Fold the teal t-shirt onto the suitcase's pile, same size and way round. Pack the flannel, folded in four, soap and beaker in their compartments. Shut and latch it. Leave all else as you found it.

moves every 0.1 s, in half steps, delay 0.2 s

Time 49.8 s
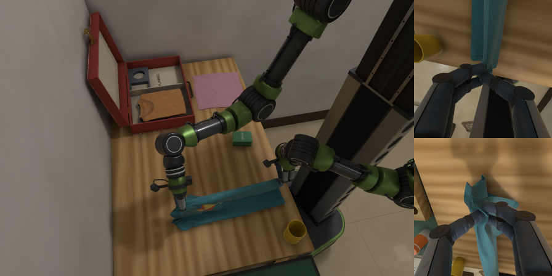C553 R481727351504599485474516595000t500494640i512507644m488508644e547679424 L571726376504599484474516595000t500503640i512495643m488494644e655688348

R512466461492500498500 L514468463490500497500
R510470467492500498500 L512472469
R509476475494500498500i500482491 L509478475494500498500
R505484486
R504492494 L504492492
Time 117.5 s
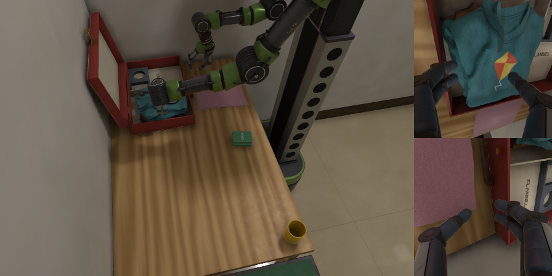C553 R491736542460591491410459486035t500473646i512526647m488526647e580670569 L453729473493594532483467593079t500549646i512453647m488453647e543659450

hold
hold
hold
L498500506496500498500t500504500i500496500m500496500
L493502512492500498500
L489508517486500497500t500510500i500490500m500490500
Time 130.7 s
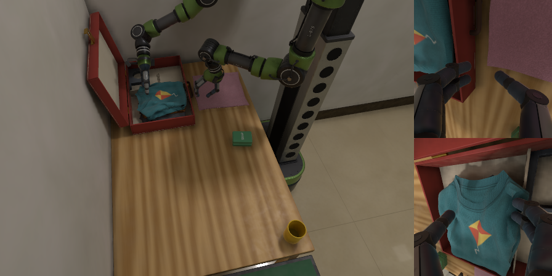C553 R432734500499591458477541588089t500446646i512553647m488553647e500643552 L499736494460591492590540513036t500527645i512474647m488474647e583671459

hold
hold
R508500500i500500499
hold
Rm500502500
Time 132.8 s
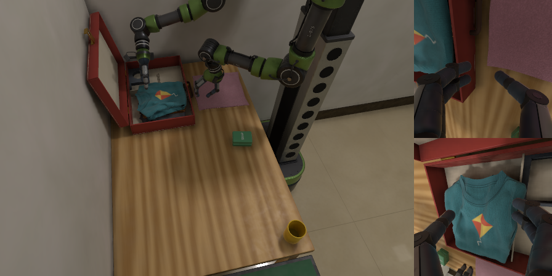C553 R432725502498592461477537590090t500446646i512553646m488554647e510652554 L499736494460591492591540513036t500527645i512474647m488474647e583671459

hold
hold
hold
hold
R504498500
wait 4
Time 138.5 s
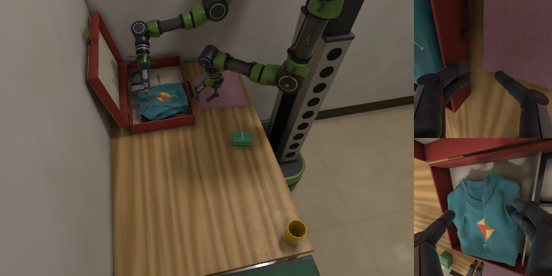C553 R433726495498592461478538590089t500446646i512553646m488553647e513661552 L499744493460591492591540513036t500527645i512474647m488474647e583678459

hold
L502498500
R502490500e496490500 L502490500e498492500
R502476500e496474500 L502476500e498478500
R502456500e498458500 L502456500e498460500
R502438500e500448500 L502440500e498448500
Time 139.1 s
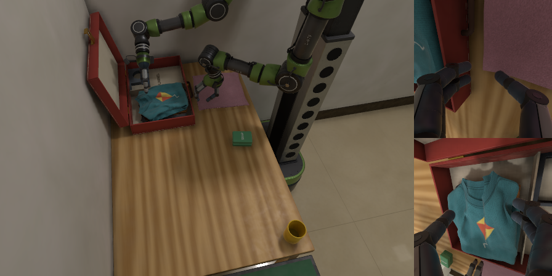C553 R433726495498592461478537590089t500446646i512553646m488553647e513661552 L499743493460591492591540513036t500527645i512474647m488474647e583678459

R502430500e500444500 L502432500e500442500
R502432500e498442500 L502434500e498442500
R502444500e496440498 L502444500e498442500
R502462500e494446498 L502462500e498450502
hold
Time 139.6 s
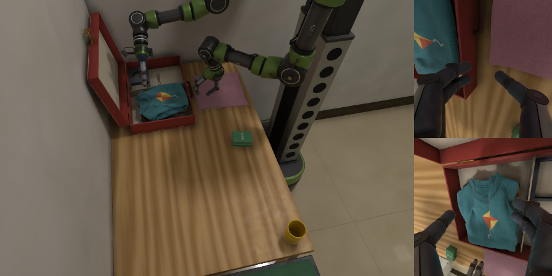C553 R433714495498592461478537590089t500446646i512553646m488553647e513653552 L499732493460591492590541513036t500527645i512474647m488474647e584670459

hold
hold
hold
R510506507502496504500i500499500 L504500500
R521516515506490508500t500502500i500496501m500498500 L508504502500500498500
R536530528511482513500t500508500i500492501m500493500 L514510501502502496500
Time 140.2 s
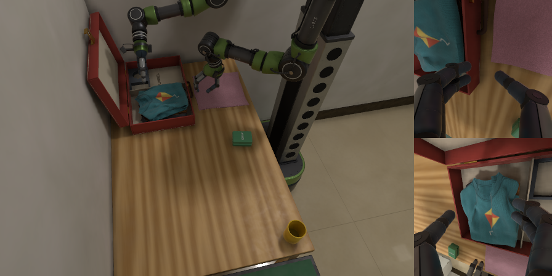C553 R433711496498592461478537590089t500446646i512553646m488553647e513646552 L499729493460591492591540513036t500527645i512474647m488474647e584664459

R546538539515476519500t500500499i500498500m500499500 L518512503
R559544551517470523500t500507500i500493500m500493500 L522516503504502494500
R565544558519466525500t500501500i500499500m500498500 L524518503504500494500t500501500i500499500m500499500
R572540564521462525500t500505500i500497500m500496500 L526520503504500492500
R576534566522460527500t500501500 L526522503504502492500
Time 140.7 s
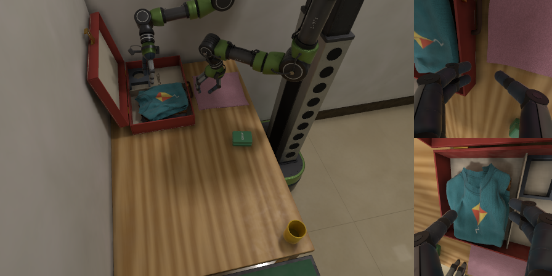C553 R440717502493594468463527589078t500451646i512547647m488548647e519650554 L502731494463592493592538513036t500527645i512474647m488474647e584664458

R578528566522460527500t500504500i500497500m500497500 L526520503504502492500
R580522564520460527500t500502500i500498500 L526520503506502492500t500501500m500499500
R580518562520460527500t500505500i500496500m500496500 L526520503506500492500
R581516559518458527500t500502500 L526520503504500492500t500501500i500499500
R585516557518458527500t500506500i500495500m500495500 L526518503504500492500
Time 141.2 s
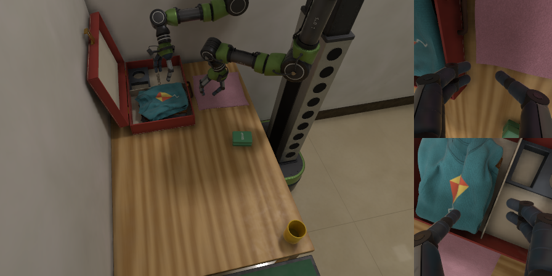C553 R455724516482596478436505576070t500456646i512544647m488544647e538659559 L507736495468595496594532513038t500528646i512473647m488473647e586664458

R587518555517458525500t500502500i500497500m500497500 L526518505504502492500t500501500m500499500
R591520553517458525500t500505500i500496500m500496500 L526518505504502492500
R593522553517456523500t500501500i500498500 L526518503504502494500
R597526551519456521500t500504499i500497499m500497499 L528518502504500494500
R601530548519456519500t500502500i500497500m500497500 L528518502506500492500t500501500i500499500m500499500
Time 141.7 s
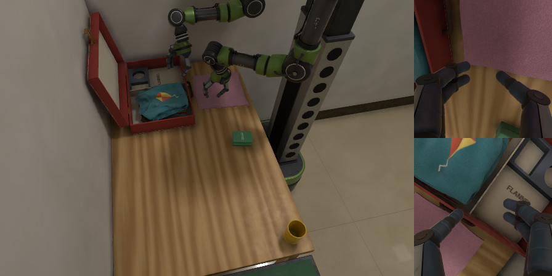C553 R469727526471594482419487558061t500461646i512539647m488539647e554663562 L511739495473596498595527513040t500529646i512472647m488472647e586664458

R607536546521454517500t500505499i500496500m500496500 L530518502506500492500
R611542544521454513500t500502500 L530520502506500492500
R613548544520454505500t500505500i500497500m500497500 L530520502504500492500
R611554542522454499500t500510499i500493499m500493499 L530518502504500492500i500499500m500499500
R607554542522456491500t500502500i500498500m500498500 L530516502504500492500
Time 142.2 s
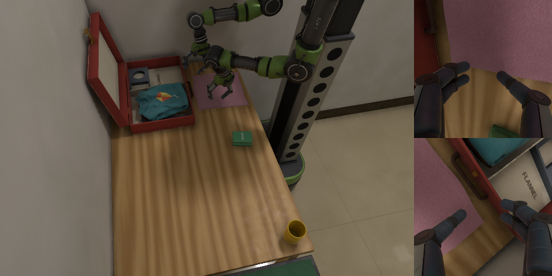C553 R491735536466593484408470526051t500466645i512534647m488534646e577663567 L517743496478598501597521514042t500530646i512471647m488471647e588664457

R602552540519458485500t500506499i500494499m500494499 L528516502504500492500
R594546537517462479500t500497501i500500501m500500501 L526514503504500492500
R586538533517466477500t500499500 L522512501504500494500t500501500
R570528528515472479500t500497501i500501501m500501501 L518510501504500496500
R553522523511478481500 L514510499504500496500
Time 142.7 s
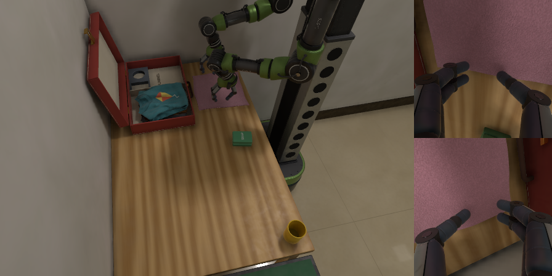C553 R510745543478597488403477496043t500470645i512530647m488530647e585662569 L522746496483599503598516514043t500530646i512471647m488470647e589664456

R533524514507486482500 L508516502504500492500
R516530507505494482500 L504524500503500488500
R504532502505498480500 L500530500503500484500
R500532500503500482500 L500532498501500482500
R500528500503500484500 L500528500501500484500
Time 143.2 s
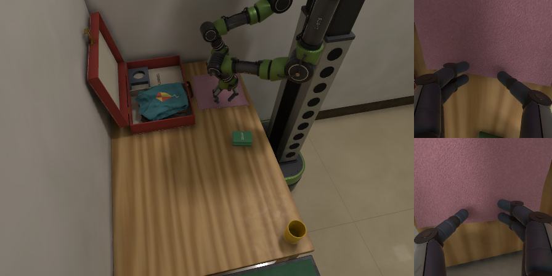C553 R517749546490599491402489486045t500469646i512530647m488530647e584662569 L524749497488599506598511515043t500531646i512471647m488470647e588664457

R500522500501500488500 L500524500501500488500
R502518500 L502518500
R502512500 L502514500
R502508500 L502508500
R502506500 L502506500
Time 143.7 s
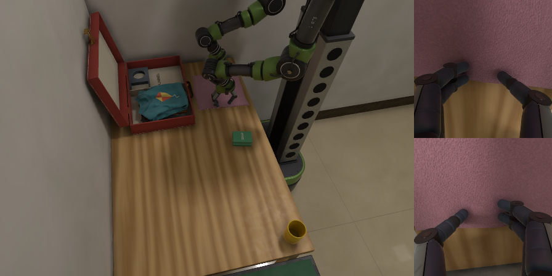C553 R517754546499600493401498486045t500469646i512530647m488530647e577663567 L524754497497600506599502515043t500531646i512471647m488470647e581663460

Rm500499500 Li500499499
R502506500
Ri500499499
Rm500499500
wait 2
R502504500t500504499i500498500m500497500 Lt500497500i500502500m500503500
Rt500511497i500492498m500492498 L502502500t500489498i500507499m500508499
Rt500521493i500484496m500484496 Lt500479494i500515497m500516496
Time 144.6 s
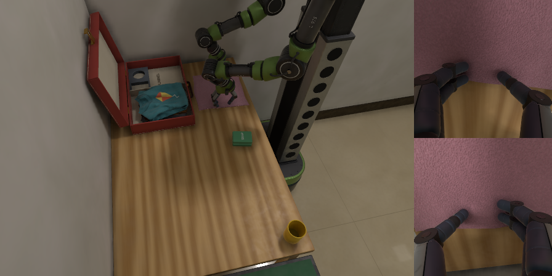C553 R517755546499600493401498486044t500469645i512530646m488530646e576663567 L524755497497600506599502515044t500531645i512470646m488470647e581663460

Rt500529488i500477493m500476493 Lt500470488i500523493m500524493
R502500500t500525490i500479494m500478494 Lt500476489i500521493m500522493
Rt500513496i500487497m500487497 Lt500489496i500512497m500513497
Rt500480510i500513506m500513506 Lt500498501i500506500m500505500
Rt500476510i500516506m500516506 Lt500502503i500502501m500501501
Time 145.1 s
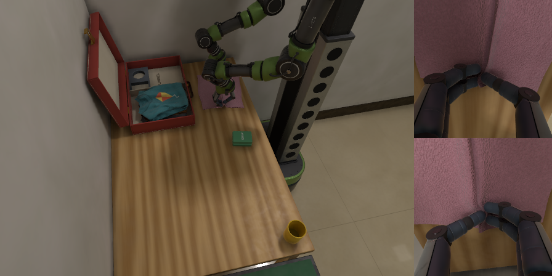C553 R517755546499600493401498486000t500495637i512509642m488510642e576663567 L524755497497600507599502515000t500506637i512489642m488490642e581663460

Rt500475509i500517505m500516505 Lt500510505i500494502m500494502
Rt500489503i500507502m500512503 Lt500516506i500490503m500489503
Rt500493501m500510502 Lt500516505i500489503m500489503
Lt500513504i500490503m500490503
Rm500509502 Lt500509502i500493502m500492502
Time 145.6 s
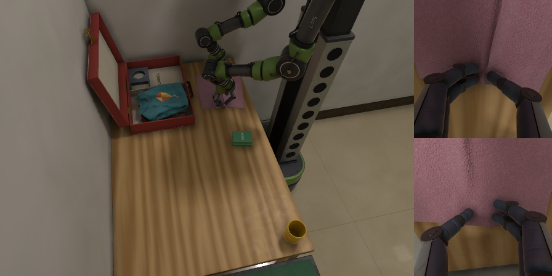C553 R517755546499600493401498486028t500477646i512524647m488521646e576663567 L524755497497600507599502515016t500517644i512483645m488484645e581663460

Rt500498500i500499499m500504501 Lt500504501i500497501m500496501
R502504500t500507498i500494498m500496499 Lt500495499i500505499m500503500
Rt500515495i500488496m500490497 Lt500487496i500511497m500509498
Rt500521492i500484495m500485495 Lt500480493i500516495m500515496
Rm500487496 Lt500483493i500513495m500514495
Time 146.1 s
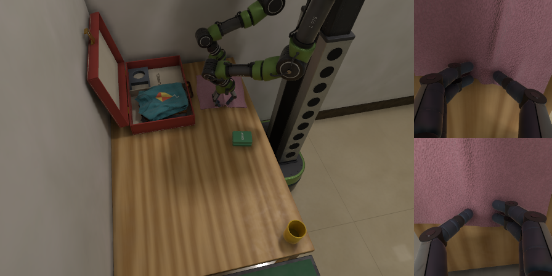C553 R517755546499600493401498486021t500481644i512519646m488519645e576663567 L524755497497600507599502515022t500520645i512481646m488481646e581663460

Rt500507498i500494499m500494499 Lt500493498i500507498m500507498
Rt500499502i500499501m500499501 Lt500500502i500501501m500501501
Rt500498502i500500501m500500501 Lt500501502
Rt500495503i500503502m500503502 Lt500505503i500497502m500497502
Rt500493504i500505503m500505503 Lt500507503i500496502m500496502
Rt500493504i500505503m500506503 Lt500507503i500496502m500495502
Rm500505502 Lt500504502m500497502
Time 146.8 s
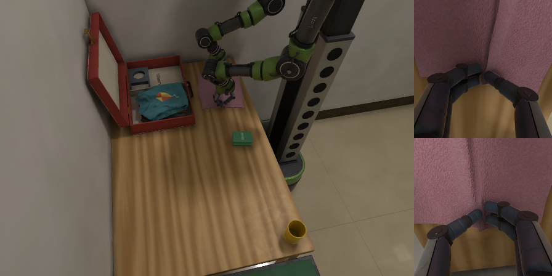C553 R517755546499600493401498486003t500490642i512510644m488510644e576663567 L524755497497600507599502515004t500510642i512488645m488489645e581663460

Rt500502499i500497499m500499500 Lt500498499i500502499m500501500
Rt500508497i500493497m500494498 Lt500493498i500506498m500505499
Lt500491496i500508497m500507497
Rt500508497i500493498m500493498 Lt500490496i500509497m500508497
Rt500515492i500488495m500487495 Lt500482491i500515494m500515494
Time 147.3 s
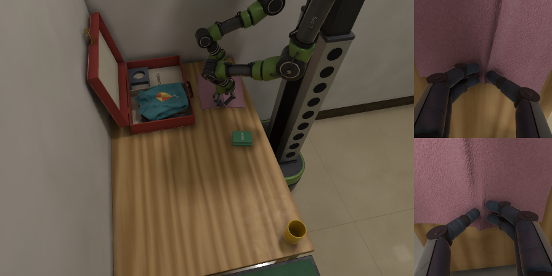C553 R517755546499600493401498486006t500488644i512511645m488512645e576663567 L524755497497600507599502515008t500513644i512487645m488488646e581663460

Rt500523486i500481491m500481491 Lt500476486i500519490m500520490
Rt500524486i500481491m500481491 Li500519491m500520490
Lm500520490
hold
Rm500481491 Lt500478487i500519491
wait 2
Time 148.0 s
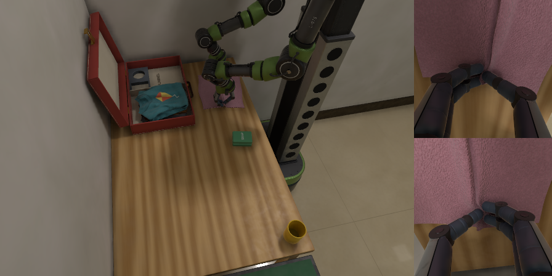C553 R517755546499600493401498486000t500492642i512507644m488508644e576663567 L524755497497600507599502515000t500507642i512493644m488492644e581663460

R500494500500500504500 L500494498500500504500
R500484500498500508500 L500486498498500508500
R496474500499500514500 L496474498499500514500
R494464498497500520500 L494464498497500520500i500519490
R490456499497500524500t500524485 L490456499497500522500
R486452497497500524500i500481490 L486452497495500524500
R480450497495500526500 L482450497495500524500
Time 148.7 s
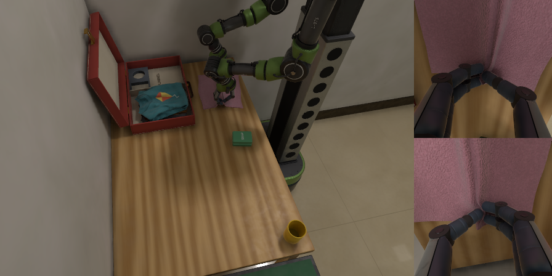C553 R516751546490599491402489486000t500492642i512507644m488508644e581662569 L523750496488599505598511515000t500507642i512493645m488493644e586664458

R476450495495500524500 L478450495495500524500
R474450495495500524500 L474450495497500524500
R472450496497500524500 L470452496497502524500
R470452496497500526500 L470454496497502526500
R470452496497500526500 L468454496495500526500
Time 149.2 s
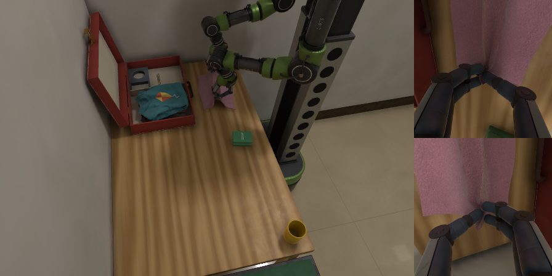C553 R510741545475596489405473486000t500492642i512507644m488508644e588661571 L518741496473596503595527514000t500506642i512493645m488493644e592664455

R468454496497500524500 L470454494495500524500
R468456494497500524500 L468456494495500524500
R466456494495500522500 L466456494497500524500t500478487
R464458494495500522500 L464458494497500522500
R464460496497500522500 L466460494497500522500
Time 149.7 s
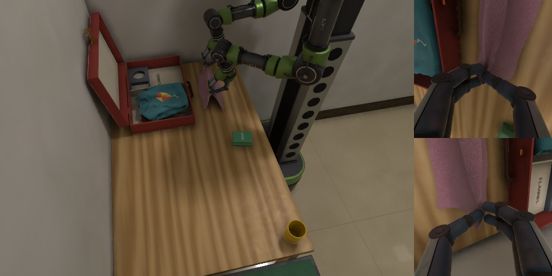C553 R504732544460591487410458487000t500492642i512507644m488508644e592660572 L511732495458591501590542513000t500506641i512493645m488493644e595663453

R468466496497500520500t500523486 L468466496497500520500
R474472495499500518500 L472472496497500518500m500519491
R480478497499500514500 L480478497
R486486499 L486486497498500508500m500519490
hold
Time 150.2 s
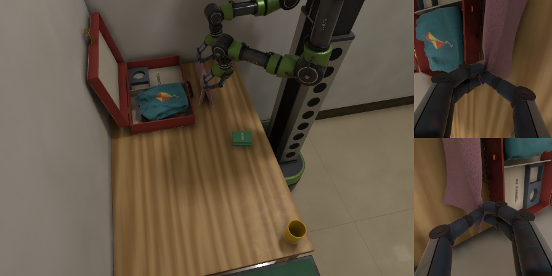C553 R498726543450585486416448488000t500492642i512507644m488508645e593659572 L505726494447585500584552512000t500505641i512493645m488493644e596663453

R498496500 Lm500519490
L500498500
hold
hold
hold
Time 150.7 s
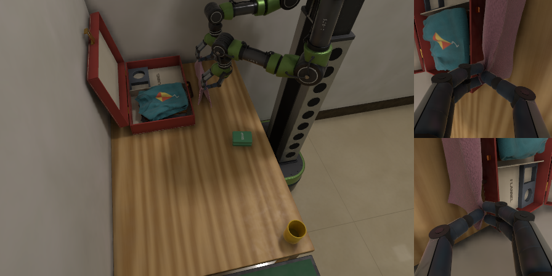C553 R496725543447584485417446488000t500492642i512507644m488508645e594659572 L503725494445584499583554512000t500506641i512493645m488493644e596663453

hold
hold
hold
hold
R502500500 L502500500500500502500
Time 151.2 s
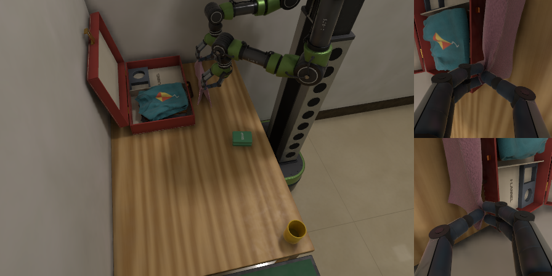C553 R496725543447584485417445488000t500492642i512507644m488508645e594659572 L503725494445584499583554512000t500506641i512493645m488493644e596663453

R502506500498500506500 L504508500498500506500
R504516500497500514500 L506516500497500514500
R510526501495500522500 L510526499495500522500
R516532501496500528500 L516532501496500528500
R530534504497500524500 L530534502497500524500
